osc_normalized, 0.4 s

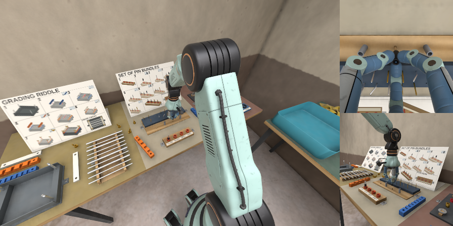R 455 -193 60, 0 0 -100, 65 76 0, 6, tips 0 -12 146, 9 5 147, -10 5 146. Base. Camera 39 160 638, 56 -44 -71, -62 -79 0

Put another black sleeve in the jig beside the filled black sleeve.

[-0.319, 0.225, 0.080, 0.000, 0.000, 0.000, 1.00, 0.000, 0.000, 0.000, 0.000, 0.000, 0.000, 0.000, 0.000, 0.000, 0.000, 0.000, 0.000]
